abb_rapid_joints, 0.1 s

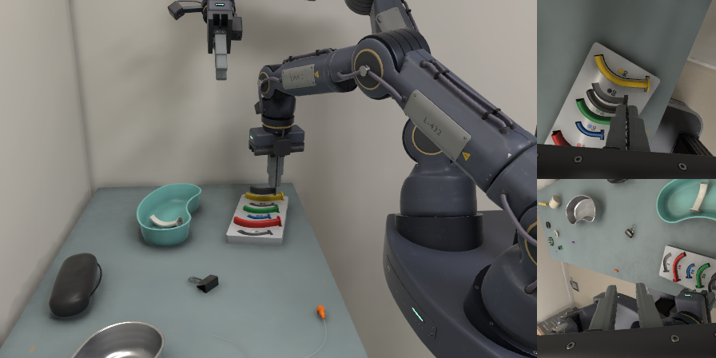R joints 32 21 22 63 12 102 -11, 465 -302 325, -2 65 -76, 3 -76 -65, 22. L joints -62 80 -2 40 -7 73 -12, 352 -352 75, 2 -8 -100, -97 -23 0, 1. Torso joints 459. Camera 478 670 453, -10 -93 -34, -99 11 1
T_ROB_R: MoveAbsJ [31.7,21.2,21.9,63.1,12.2,101.6,-10.7], vmax, fine, tool0;
T_ROB_R: g_MoveTo 21.7;
T_ROB_L: MoveAbsJ [-62.2,79.9,-1.6,40.5,-6.9,72.6,-12.4], vmax, fine, tool0;
T_ROB_L: g_MoveTo 1.5;
Set_torso [458.6];

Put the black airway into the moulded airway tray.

T_ROB_R: MoveAbsJ [31.7,21.2,21.9,63.2,12.2,101.6,-10.7], vmax, fine, tool0;
T_ROB_L: MoveAbsJ [-61.9,80.6,-1.5,41.8,-7.0,70.3,-12.4], vmax, fine, tool0;
T_ROB_L: g_MoveTo 3.1;
